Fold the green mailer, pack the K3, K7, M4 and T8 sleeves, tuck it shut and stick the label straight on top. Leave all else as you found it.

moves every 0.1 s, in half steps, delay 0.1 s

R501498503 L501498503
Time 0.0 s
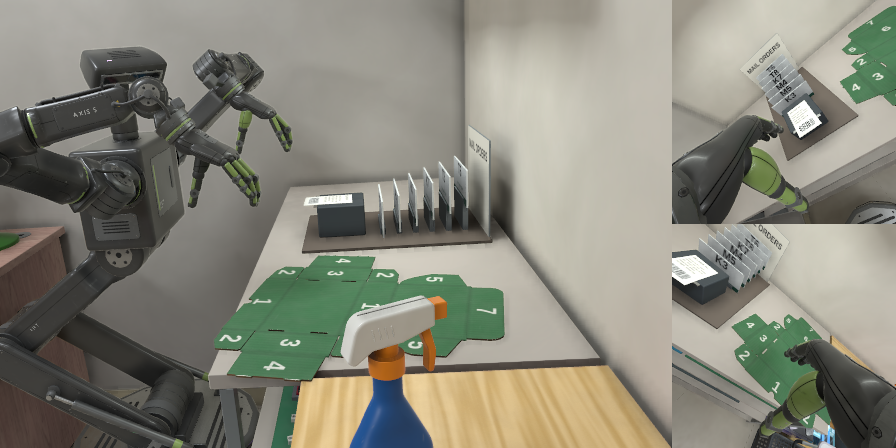C517 R443568525501600499600499497096t515488623i521606624m504606625r487607622l472604602e348534504 L453560614500600500400500502096t515512623i521394624m504394625r487393622l472396602e435520692

B500498500
B500493500
L500500500 B499486500
B499478500
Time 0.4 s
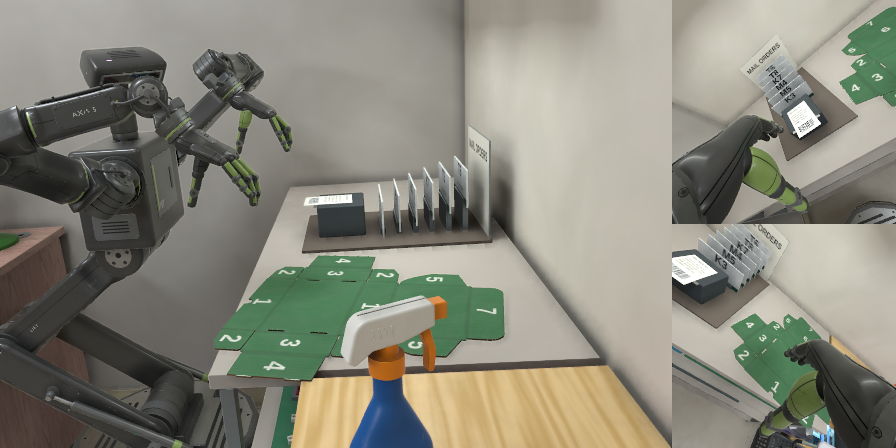C517 R443567524501600499600499497096t515488623i521606624m504606625r487607622l472604602e348534502 L453560613500600500400500502096t515512623i521394624m504394625r487393622l472396602e435520690

B499471500
B499465500
B498459500
B498454500
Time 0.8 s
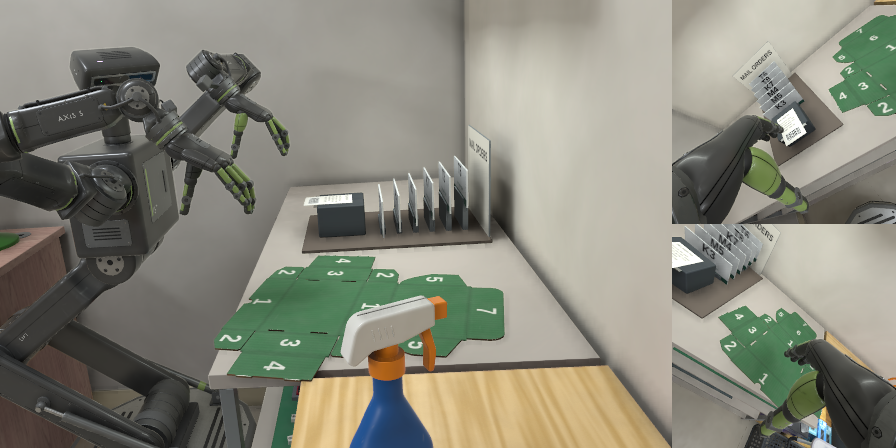C517 R442568510501600499600499497096t515488623i521606624m504606625r487607622l472604602e347534491 L452560600500600500400500502096t515512623i521394624m504394625r487393622l472396602e434520679

B498450500
B498446500
B498442500
B498439500
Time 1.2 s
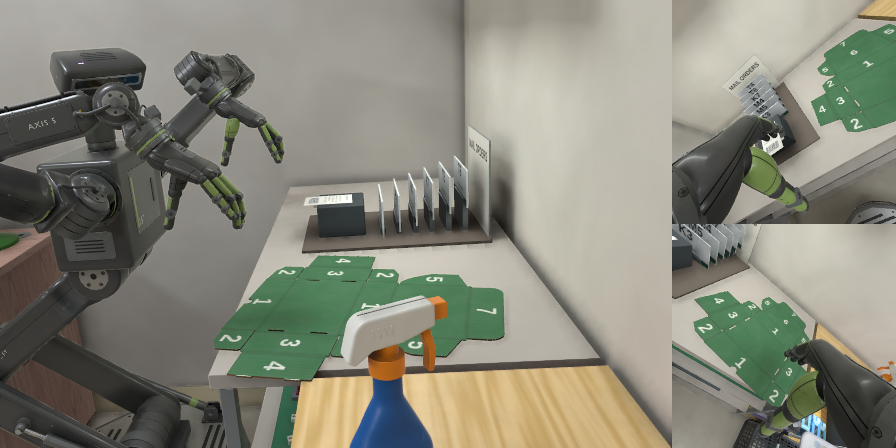C517 R441568488501600499600499497096t515488623i521606624m504606625r487607622l472604602e345534469 L450560577500600500400500502096t515512623i521394624m504394625r487393622l472396602e433520657

B497438499
B497437499
B497437500
B498438500
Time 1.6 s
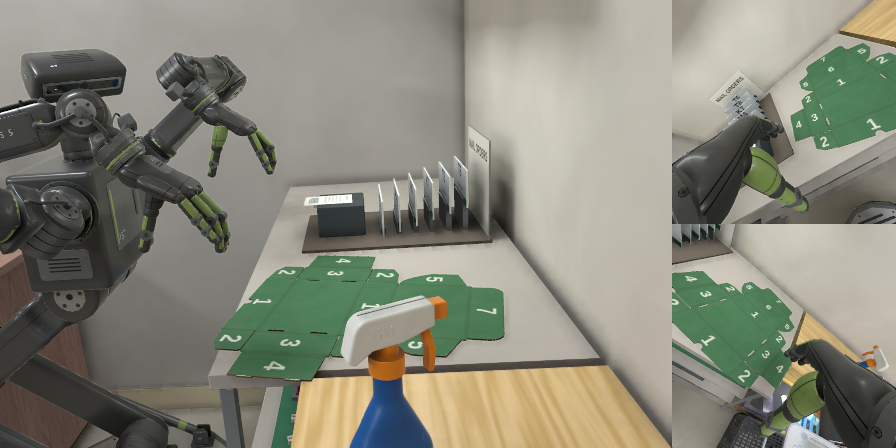C517 R439568461501600500600499497096t515488623i521606624m504606625r487607622l472604602e343534443 L448560550500600500400500502096t515512623i521394624m504394625r487393622l472396602e431520630

B498440500
B498443500
B498446500
B498450500
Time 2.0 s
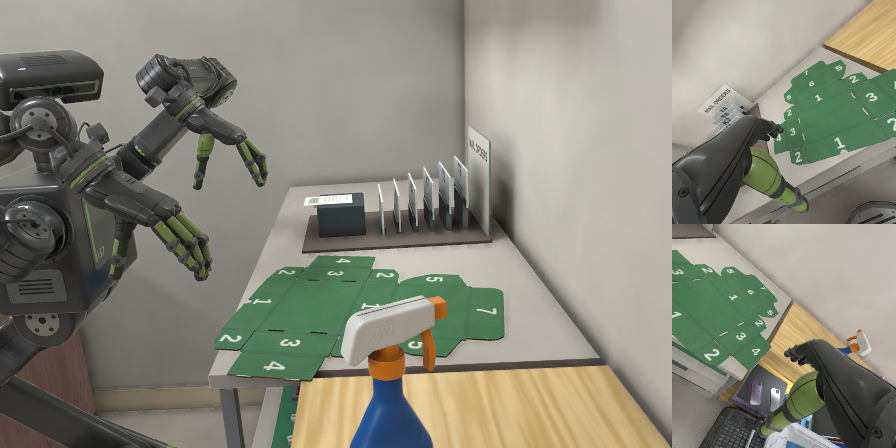C517 R437568435501600500600499497096t515488623i521606624m504606625r487607622l472604602e342534417 L447561524500600500400500502096t515512623i521394624m504394625r487393622l472396602e429520605

B498455500
R501498503 B498460500
B498466500
B499472500
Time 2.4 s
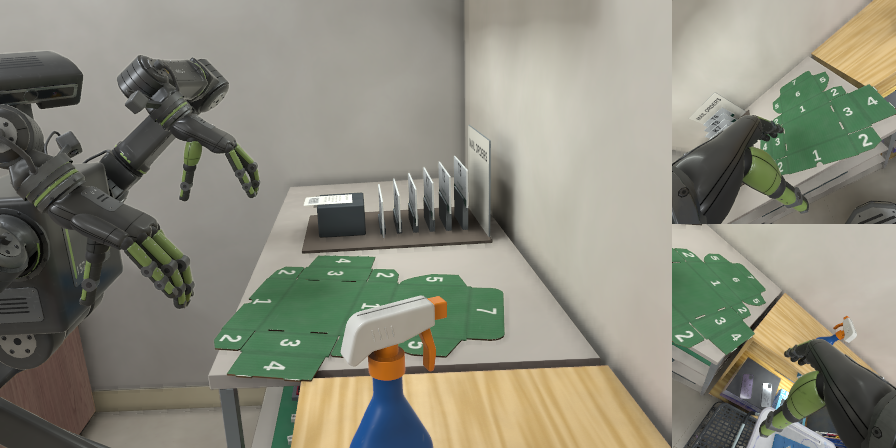C517 R436568416501600500600499497096t515488623i521606624m504606625r487607622l472604602e340534397 L445560505500600500400500502096t515512623i521394624m504394625r487393622l472396602e428520585

B499480500
B500487500
B500493500
hold
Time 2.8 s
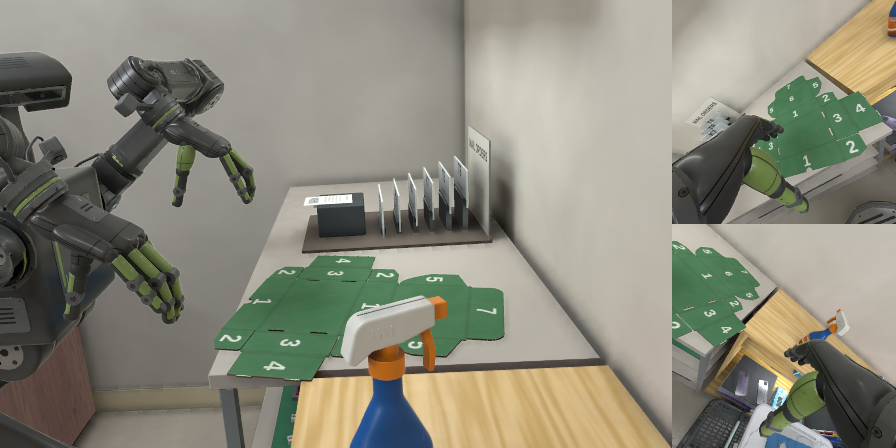C517 R435568408501600500600499497096t515488623i521606624m504606625r487607622l472604602e339534387 L445560498500600500400500502096t515512623i521394624m504394625r487393622l472396602e427520576

hold
hold
hold
hold
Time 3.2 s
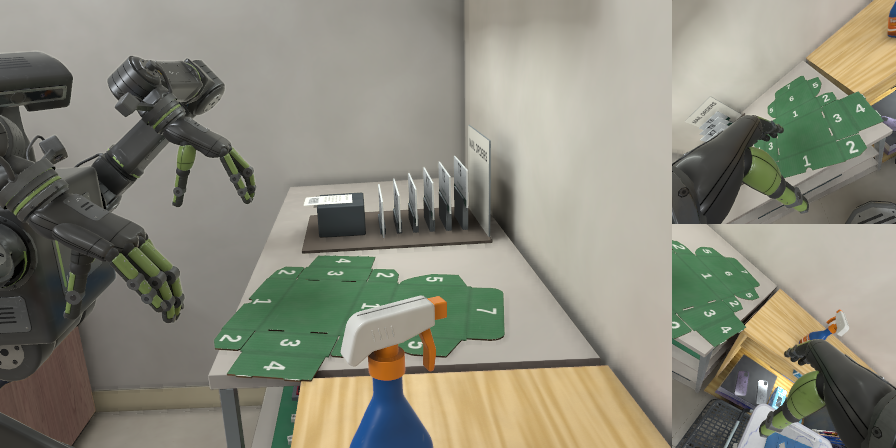C517 R435568408501600499600499497096t515488623i521606624m504606625r487607622l472604602e339534387 L445560498500600500400500502096t515512623i521394624m504394625r487393622l472396602e427520575

R502494501 L502494501
R501480503e500482500 L501480503e501482498
R501464503e498464499 L500464504e501464498
R501450503e500454500 L501452503e498452499
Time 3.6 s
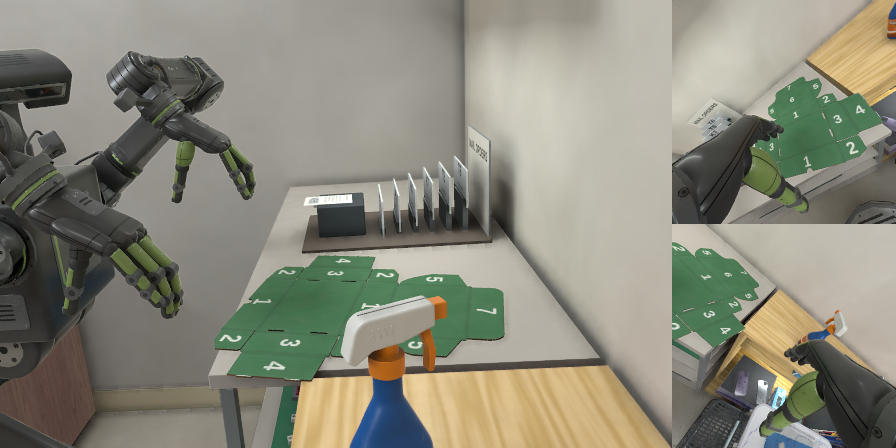C517 R435565408501600500600499497096t515488623i521606624m504606625r487607622l472604602e339533387 L445557497500600500400500502096t515512623i521394624m504394625r487393622l472396602e427518575

R501444503e502456501 L501446503e497454498
R501450503e500460500 L499450502e498458496
R499458502e500462500 L499460502e501460498
R499460502e498462499 L502462501e501460498
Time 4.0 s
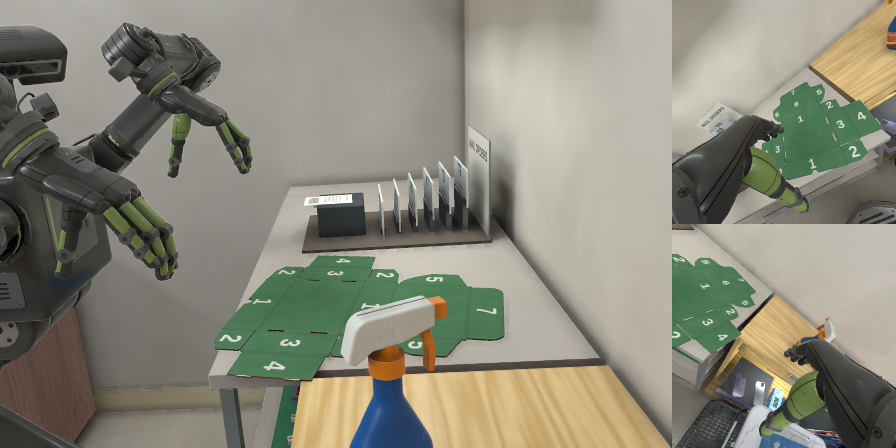C517 R435554408501600499600499497096t515488623i521606624m504606625r487607622l472604602e340523387 L445547498500600500400500502096t515512623i521394624m504394625r487393622l472396602e426509575

R501458503e500460500 L502460501e501460498
R501460503e500460500 L501460503e501460498
R501464503e498462499 L501464503e501460498
R501476503e498470496 L501476503e503468499
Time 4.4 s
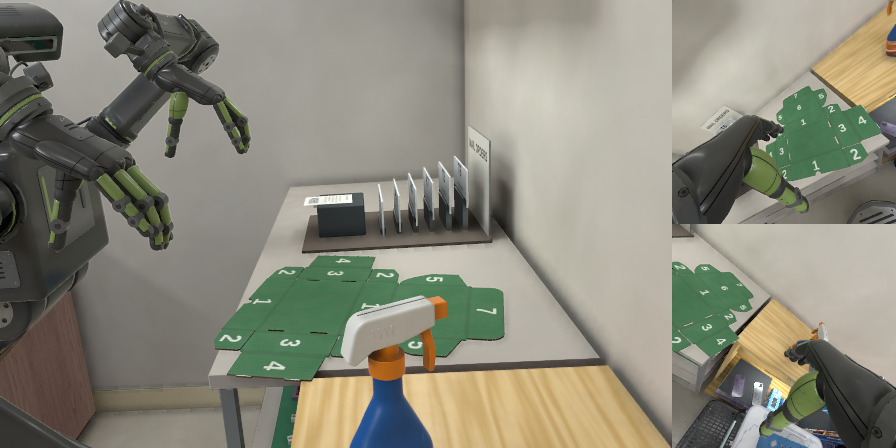C517 R435546408501600500600499497096t515488623i521606624m504606625r487607622l472604602e340514387 L445538497500600500400500502096t515512623i521394624m504394625r487393622l472396602e427500574

hold
hold
R499498502
hold
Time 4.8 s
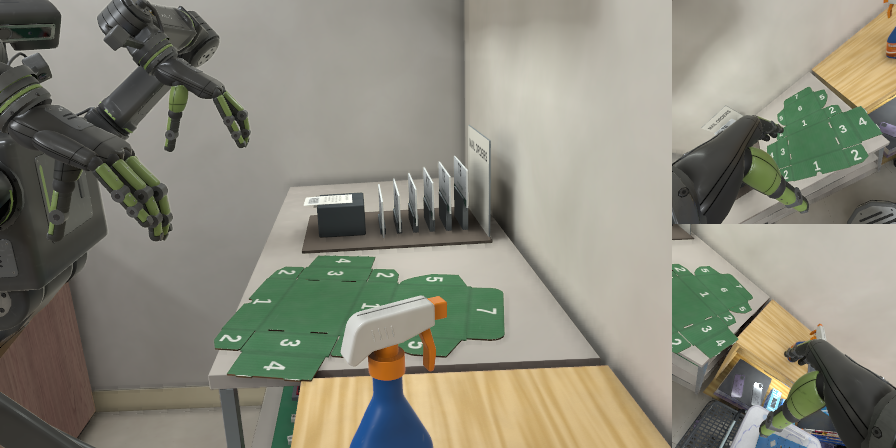C517 R435544408501600500600499497096t515488623i521606624m504606625r487607622l472604602e339510387 L445537497499600500400499502096t515512623i521394624m504394625r487393622l472396602e427496575

hold
Lt502499500i500498499
Lt521490502i503489495m500493499r500498500
Lt548456496i507477487m500479495r498488496l497497498
Lt553425477i511465474m501462484r494477489l491493495
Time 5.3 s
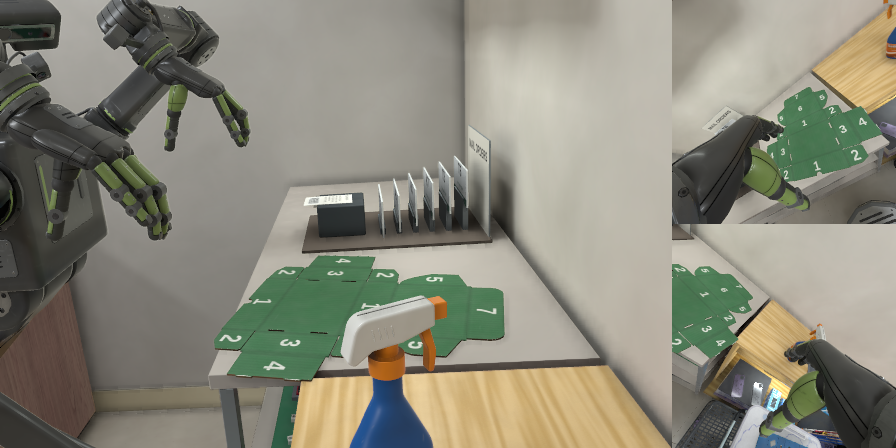C517 R435544408501600500600499497096t515488623i521606624m504606625r487607622l472604602e339510387 L445537497500600500400500502096t517511623i521394624m504393625r487393622l472396602e427496575

Lt530417463i510469473m502464480r491468478l486486488
Lt506442468m502474479l483483481
Lt498475483m501487487r496485485
Lt495490495i501495494m500494493r498492491l493494491
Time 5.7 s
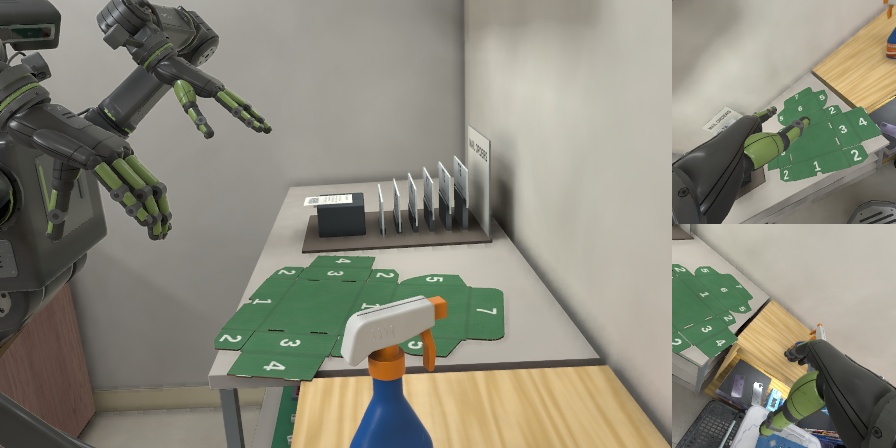C517 R435544408501600500600499497096t515488623i521606624m504606625r487607622l472604602e339510387 L445537497500600500400500502059t575430598i532360601m505352608r480363605l461386595e427496575

Lt496496499
Rt502501500i500502499 Lt497497499l498497496
Rt522510502i503511495m500507499r500502499
Rt548544496i506522488m501519495r498513495l497503498
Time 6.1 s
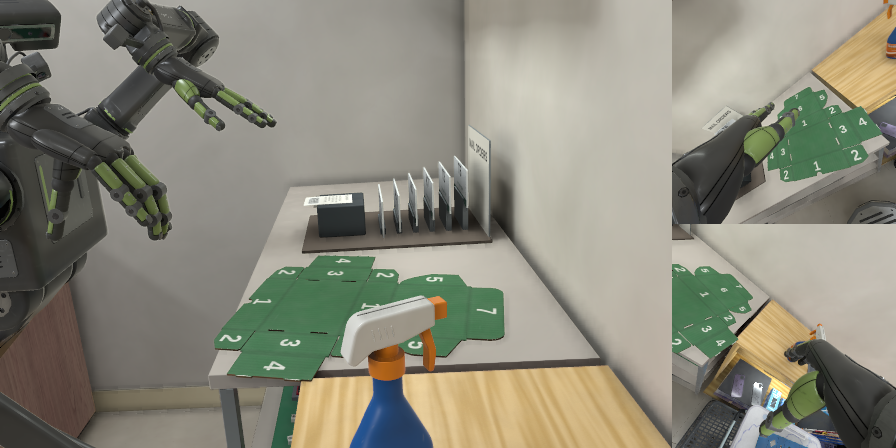C517 R435544408501600500600499497096t516488623i521606624m504606625r487607622l472604602e339510387 L445537497500600500400500502049t569413588i534354594m506343598r477352593l451378585e427496575

Rt553575477i511535475m501539483r494524488l490510492 Lt500500499
Rt530583463i510532473m501538478r492530482l484516486
Rt506558469m501528478r492527478l484515485
Rt494529482r495516483l489509489
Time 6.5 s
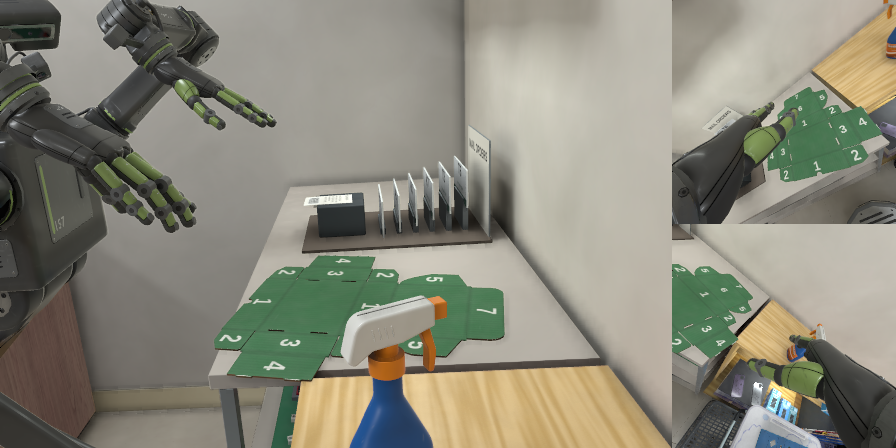C517 R435544408501600500600499497068t575558605i531638603m505644610r482632610l463612597e339510387 L445537497500600500400500502049t568412587i534354594m506343598r477352593l450376582e427496575

Rt494510495i501503496r498507491l494505493
Rt497503498l497503495
Rt499501499
R499506502499496502500l499502497
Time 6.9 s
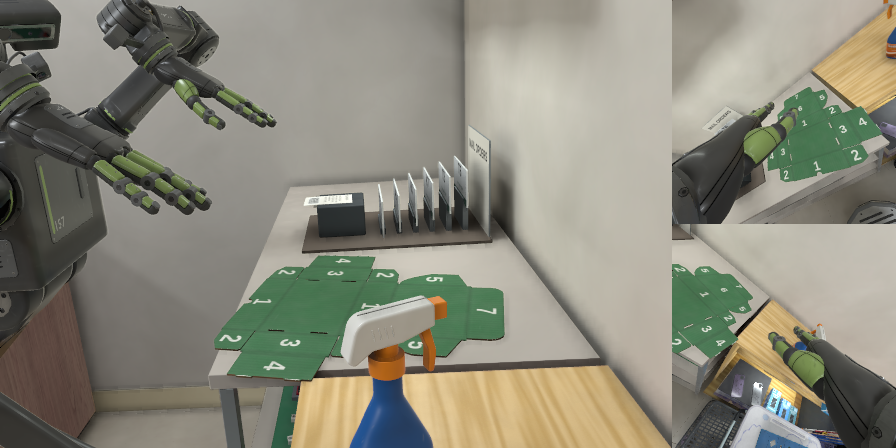C517 R435544408501600500600499497049t569587587i534646594m506657598r477648593l451622585e339510387 L445537497500600500400500502049t568413586i534354594m506343598r477352593l450376582e427496575

R498522499500488504500
R498542496500480507500e512542475 L499498502
R499560497501470510500e522558466
R501578505499458513500e533570463
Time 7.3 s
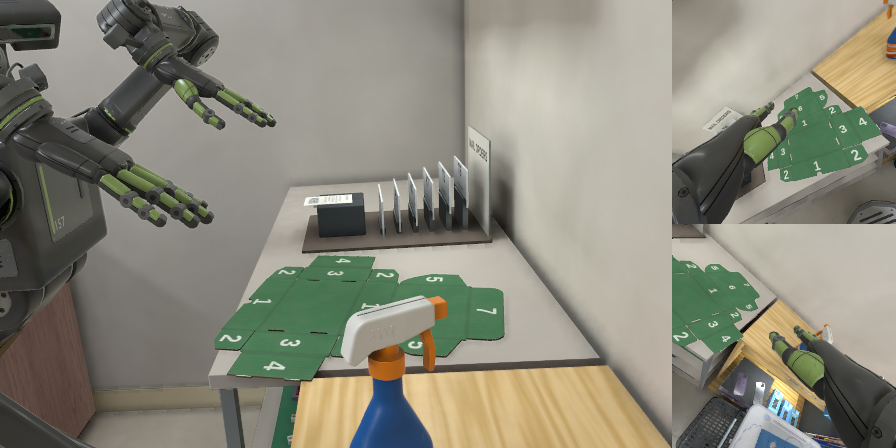C517 R435549407498600499600502505049t569587587i534646593m506657598r477648593l451623583e341515384 L445537498500600500400500502049t568413586i534354594m506343598r477352593l450376582e427496575

R503590518499448513500e546580464
R506594534497438512500e554584467
R510592550496430511500e567580472
R512590560495426509500e581576480
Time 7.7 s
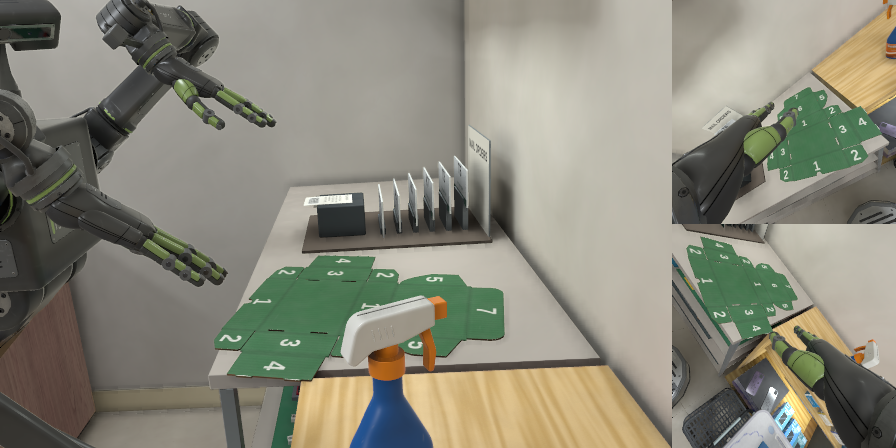C517 R435568410489599496590512542049t569587587i534646593m506657598r477648593l451623583e350531377 L445537497500600500400500502049t568413586i534354594m506343598r477352593l450376582e427496575

R510580566494426506500e578568490
R509566565495430501500e575556497
R504556560495436501500e569544501
R503540550496446500500e560530505
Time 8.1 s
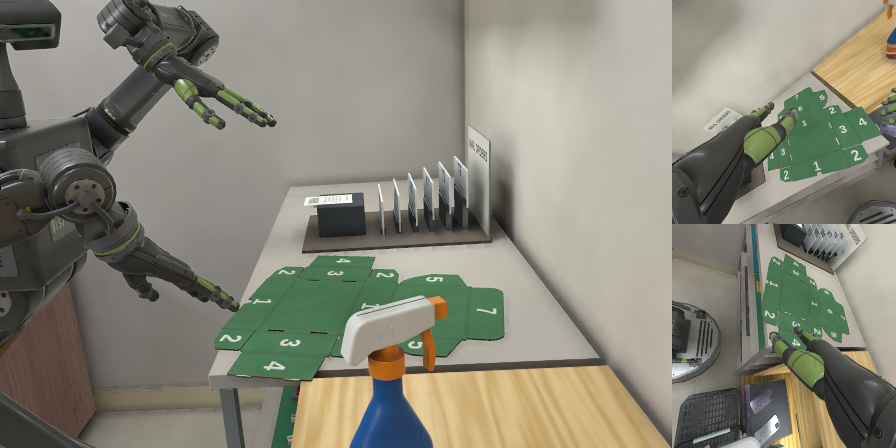C517 R437586423489598485555518581049t569587587i534646593m506657598r477648593l451623583e367546374 L445537497500600500400500502049t568413586i534354594m506343598r477352593l450376582e427496575

R503526539498460499500e541520505
R500514523498476499500e526508503
R498504511e508504502
R498498503500498500500
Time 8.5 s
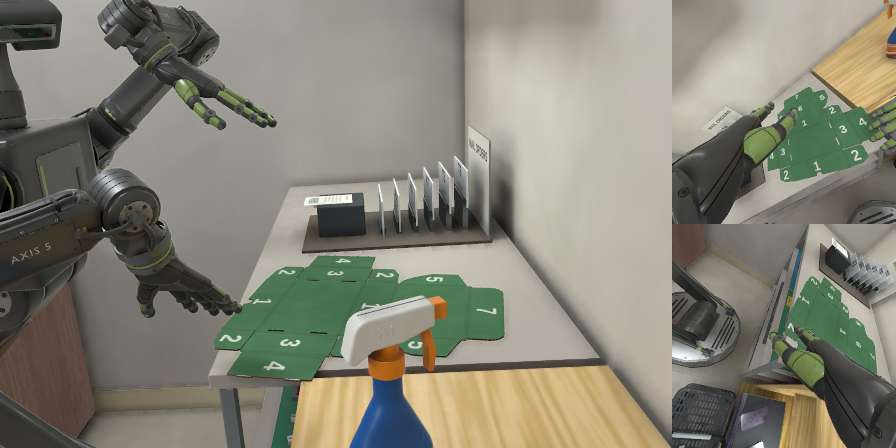C517 R438593431494598480527521594049t569587587i534646593m506657598r477648593l451623583e377551375 L445537497499600500400499502049t568413586i534354594m506343598r477352593l450376582e427496575

hold
hold
hold
hold
R498496503
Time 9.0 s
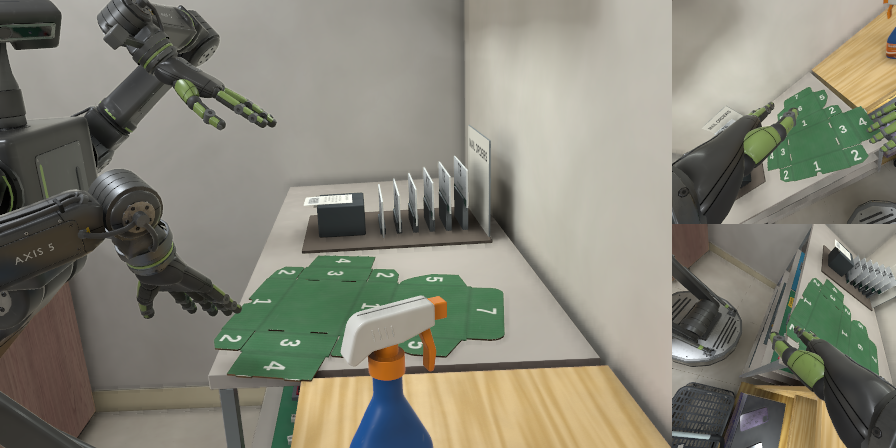C517 R438593431494598480526521594049t569587587i534646593m506657598r477648593l451623583e378552376 L445537497499600500400499502049t568413586i534354594m506343598r477352593l450376582e427496575

R497494505
hold
hold
hold
Ri499490511m500488513r501488513l502492509 L507526516498514496500i499510511m500512514r501511512l502508509
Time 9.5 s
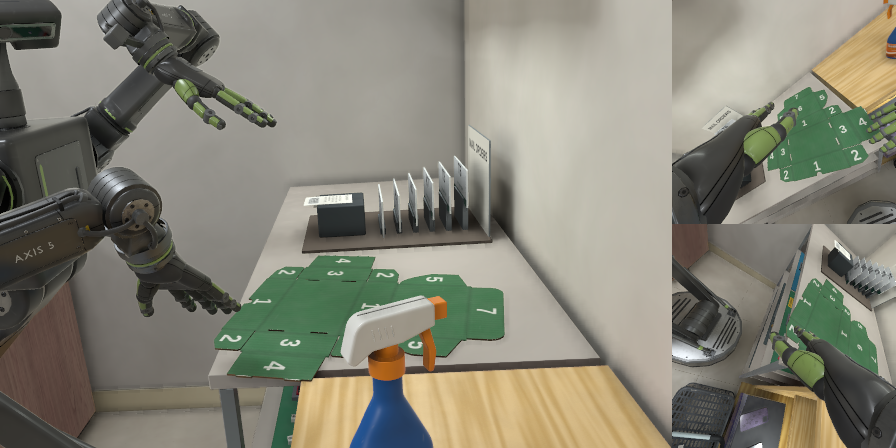C517 R438592432494598480526521594049t569587587i534646593m506657598r477648593l451623583e378552376 L445537497499600500400499502049t568413586i534354594m506343598r477352593l450376582e427496575

Ri499489512m500487514r502487514l502491510 L517554531494530494500i499511512m500514515r501512513l503509510
R499498502i499490510m500486514r502486513 L523564541492536493500m500513513r501513512l502508509
Ri498485511m500481514r502481513l501495503 L524562539491536492500i499504503m500504503r501506505l501504504
Ri498484511m500489508r501492506l502495503 L522562534492536493500i500497497m500502502r501503503l501503503
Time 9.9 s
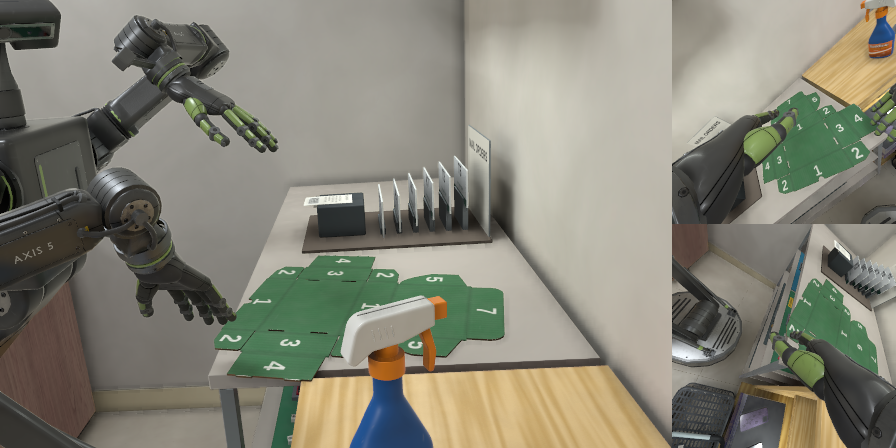C517 R438592432494598480526521594038t569587587i533636605m506644612r479635607l453613595e378552376 L448546502503600497402503520036t568413586i533367608m506357612r478364606l453385592e430504586

Ri499492505m500491505r501491506l502495503 L523560532492536493500i500497496l500502501
Ri499494503m500495503l502494503 L526560531492534493500i501496496l500501500
Ri500498501m500499501r500498501l498508493 L529560533492534493500i501497496m500501500e484570572
Rt498502499i499495503m500495502r500496502l498507494 L530558531492536493500
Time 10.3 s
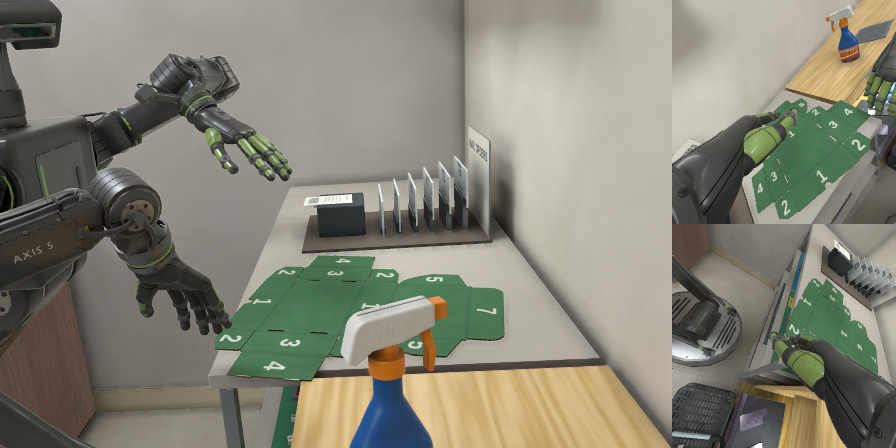C517 R438592431494598480526521594024t569587587i531622614m505630621r480622616l456603602e377551375 L454560509506599490411510545034t568413586i532368609m506358614r479367609l453388594e431520602

Rt496503499i499492504m500492503r501493503l499504496 L532558532492536491500
Rt495504498i499490504m500490504r501490504l500499500 L534558529492534491500
Rt495504498i499491504m500488505r501490504l500499499 L537558528492534493500i501492492m500501501r500499499l500501501
R499498502t503498501i501507497m500506498r499506498l500498500 L536558525492536493500t500499500i501493493m500502502r500501500l501501501
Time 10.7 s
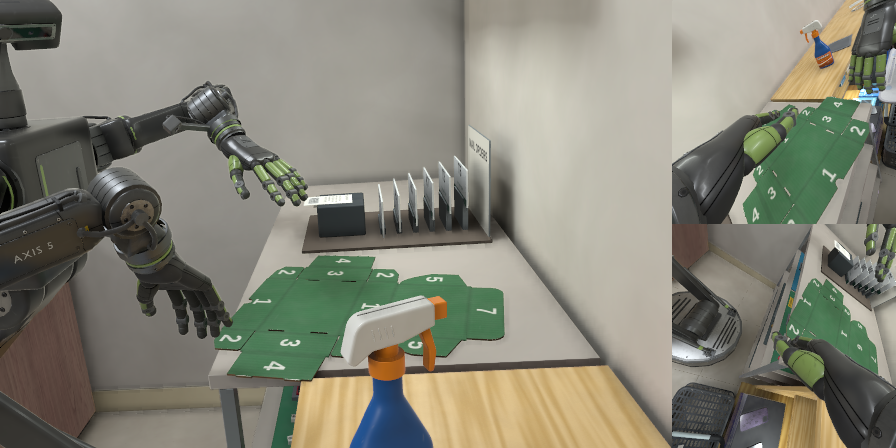C517 R438592432494598480526521594012t565590585i530613619m505622625r481614619l456605601e377552375 L461573515508598483427518566034t568413586i533368609m506359614r479367609l453388594e426535615

Rl500499499 L539560525492536493500t498498500i500496495m500504503r500503502l501502502
Rl500499499 L542560524492536493500t496497499i500500499m500506504r500506504l501504503
Rt502498501i500502499l500502498 L543558522493536492500t496497499i500501500m500507504r501507505l501504503
Rl500501498 L544560521492534491500t502502500i500503501m500495497r500497498l499498498
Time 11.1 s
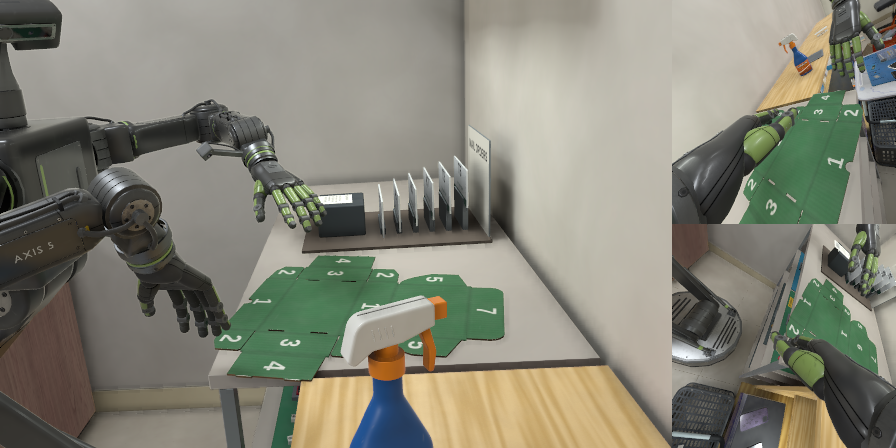C517 R438592432494598480526521594019t568589586i531619616m505627623r480620618l457600604e377552375 L470586520507597475448524582031t567411586i533365606m506363617r479370611l455390596e422545620

Rl499503497 L545560519492534491500i500501500m500493495
Rl499501498 L547560518492536491500
Rl499502498 L548562514494536490500i500498497
Rl499503497 L545566510494534490500e523558456
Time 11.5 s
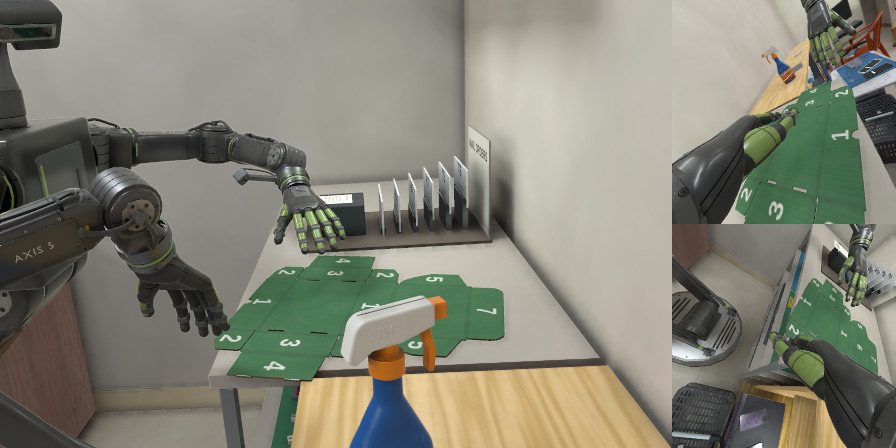C517 R438592432494598480526521594021t569588587i531619616m505627623r480620617l457599604e377552376 L480600524505595468471532590032t568412586i532371611m506359614r479367609l454389595e423558618

Rl499504497 L539566509493530492500e523550453
Rl499504497 L524558507496520495500
Rl500502498 L510546503
Rl499503497 L501526503
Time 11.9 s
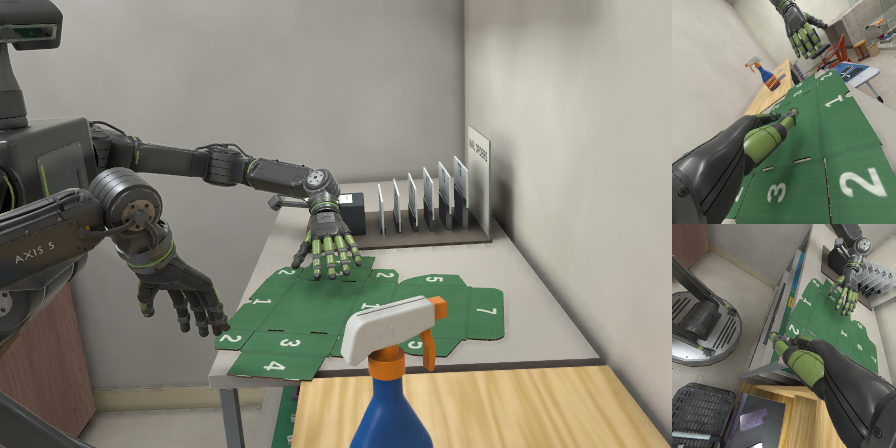C517 R438593432494598480526521594021t569588587i531619616m505627623r480620617l457599604e377552375 L487613525502593463491537593033t569413586i532371611m506359614r479367609l454388594e427569609

Rl499504497
Rl499504497
Rl499504497
Rl499503497
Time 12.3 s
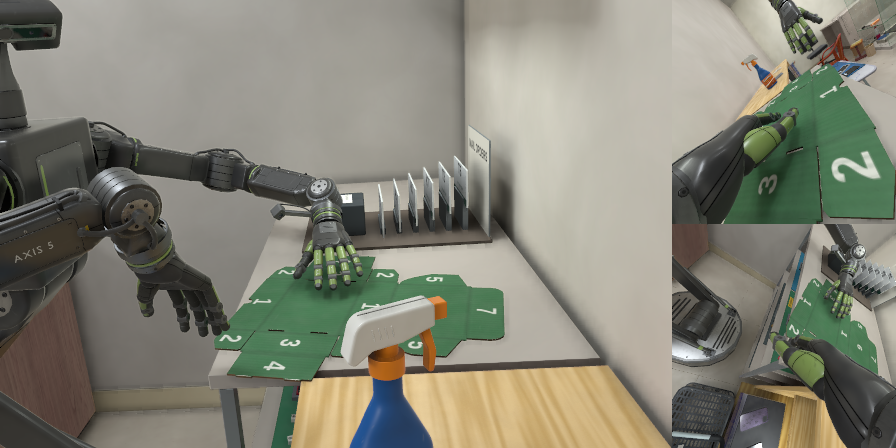C517 R438592432494598480526521594021t569588587i531619616m505627623r480620617l457600604e377552375 L488618526502593464493536593033t569413586i532371611m506359614r479367609l454388594e427571608

Rl499502498
Rl499503497 L497496501
Rl499503497
Rl499504497 L498496503
Rl499503497
Rl500502498
